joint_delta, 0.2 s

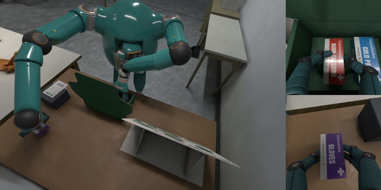R joints 107 47 -121 49 106 -86 -133, 574 -420 59, -27 -46 -85, -88 48 2, 47, tips 0 -35 145, 12 29 146, -12 29 146. L joints 116 27 -109 122 -137 66 25, 405 -51 36, 50 -21 -84, -39 -92 0, 38, tips 0 35 146, 12 -11 143, -12 -31 147. Torso joints 438. Base. Camera 848 49 702, -62 7 -78, -1 100 9

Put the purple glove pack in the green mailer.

R573572504644492472504485t500535487i500474491m500471489 L498501499500498499501505t500503500i500495500m500497500 B500500500
